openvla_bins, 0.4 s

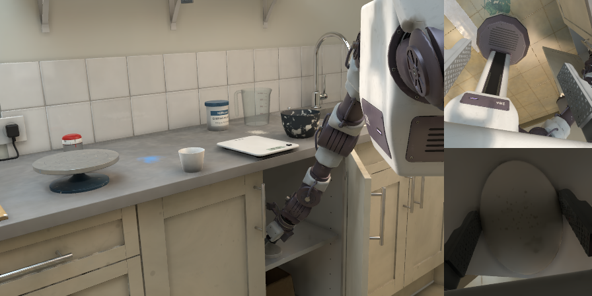R 147 342 1498, -42 70 58, 67 -20 72, 91. L -72 -263 731, 5 97 23, 15 -23 96, 104. Camera 1230, -5 -97 -23

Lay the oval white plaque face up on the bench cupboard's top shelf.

127 129 129 128 129 129 209 128 128 128 128 128 128 255
